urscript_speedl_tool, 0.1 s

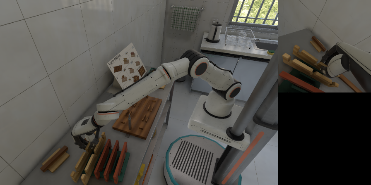R -260 717 464, 0 100 1, -98 0 22, 6, tips 22 52 176, 33 79 177, 9 79 177, -14 57 90, -30 56 82. Base. Camera 799, 0 63 78, 100 0 0

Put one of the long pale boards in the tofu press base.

speedl(in_tool([-0.018, -0.004, -0.144, 0.00, 0.00, 0.00]), a=5)
rq_move(255)
set_thumb([0.000, 0.000, 0.000])
set_index([0.000, 0.000, 0.000])
set_middle([0.000, 0.000, 0.000])
set_ring([0.001, -0.001, -0.014])
set_little([0.000, 0.000, 0.000])
set_base([0.000, 0.000, 0.00])
